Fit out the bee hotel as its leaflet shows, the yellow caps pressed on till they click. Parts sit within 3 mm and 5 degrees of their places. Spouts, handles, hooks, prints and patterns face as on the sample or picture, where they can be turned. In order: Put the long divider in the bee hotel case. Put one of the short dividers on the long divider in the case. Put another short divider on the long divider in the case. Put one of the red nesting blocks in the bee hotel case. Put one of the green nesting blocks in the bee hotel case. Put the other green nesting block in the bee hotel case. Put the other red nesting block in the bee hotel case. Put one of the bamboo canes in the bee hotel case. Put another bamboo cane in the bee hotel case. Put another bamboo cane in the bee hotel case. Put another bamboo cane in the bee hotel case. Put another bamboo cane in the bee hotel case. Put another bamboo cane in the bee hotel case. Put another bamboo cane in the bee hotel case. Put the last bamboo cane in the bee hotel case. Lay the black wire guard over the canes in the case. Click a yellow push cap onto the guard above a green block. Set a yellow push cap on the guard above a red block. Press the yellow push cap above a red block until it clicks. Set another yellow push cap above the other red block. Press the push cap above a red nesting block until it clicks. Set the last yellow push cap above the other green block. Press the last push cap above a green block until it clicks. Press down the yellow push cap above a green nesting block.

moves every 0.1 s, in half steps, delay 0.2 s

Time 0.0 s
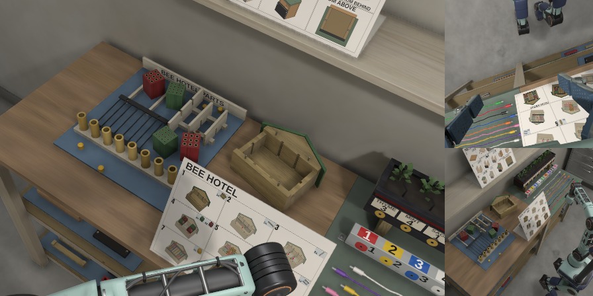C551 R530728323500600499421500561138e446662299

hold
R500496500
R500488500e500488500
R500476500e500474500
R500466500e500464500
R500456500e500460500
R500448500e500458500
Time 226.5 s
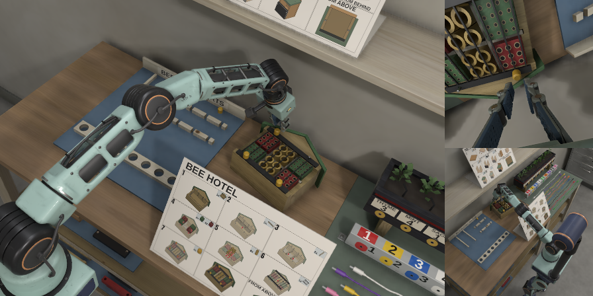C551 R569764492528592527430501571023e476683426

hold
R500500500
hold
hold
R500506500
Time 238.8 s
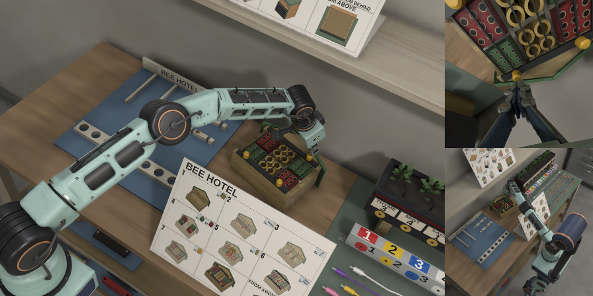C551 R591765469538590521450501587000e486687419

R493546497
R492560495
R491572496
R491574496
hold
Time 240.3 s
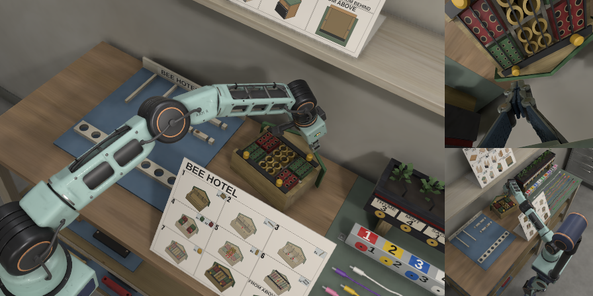C551 R591758468538590521450501587000e485684418

R412462466495500508540
R406470463495500508540
R402470460495500508540
R404472461495500508540
R412474466495500508540
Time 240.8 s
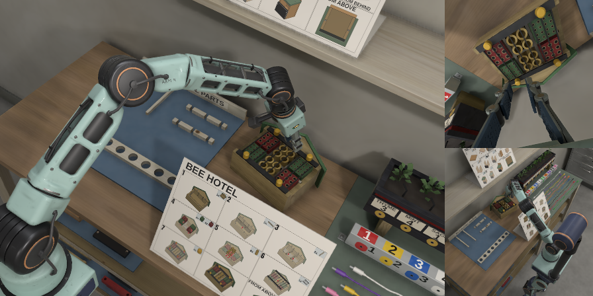C551 R566745459534592519450500587043e463654419

R434480473494500506540
R458488482496500505528
R480496491
hold
hold
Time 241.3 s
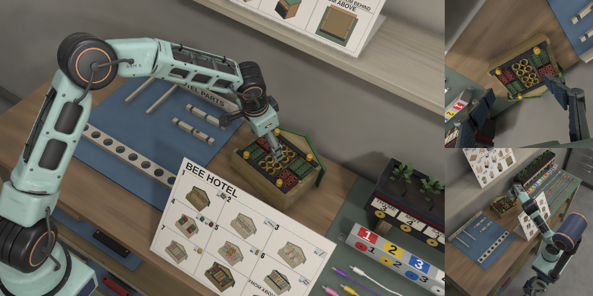C551 R551740452530594517450501587100e451643414

hold
R496512509496500505460
R489526521493500511460
R480548539489500521460e525556543
R473562550485500526460e539578551
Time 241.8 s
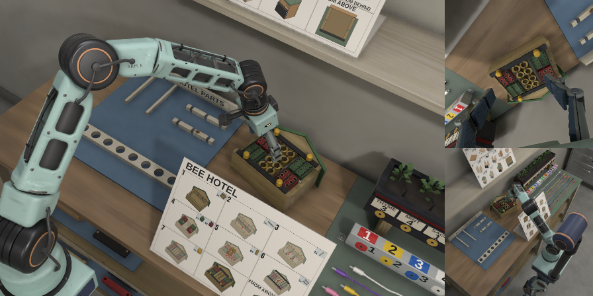C551 R550743454526596514450501587089e453646417

R470574554483500530460
R474572549483500530468
R483558530489500521500
R491542513495500510500
R498518504
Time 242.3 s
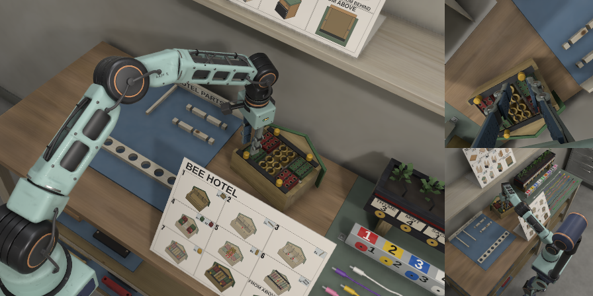C551 R543760467502600500450501587030e465669427

R500506500501500502500
hold
hold
R501504502
R501510502
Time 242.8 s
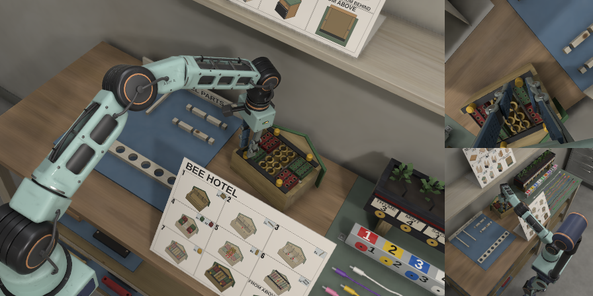C551 R543763467500600499450500587030e467671428

R500520500
R499526498
R500524500
R500516500
hold
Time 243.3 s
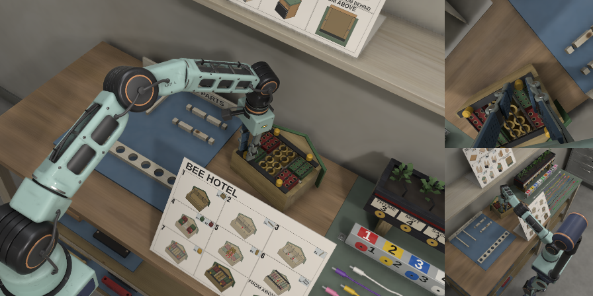C551 R543768467500600499450500587030e468673428

R500502500
R500500500500500500470
hold
hold
hold
hold
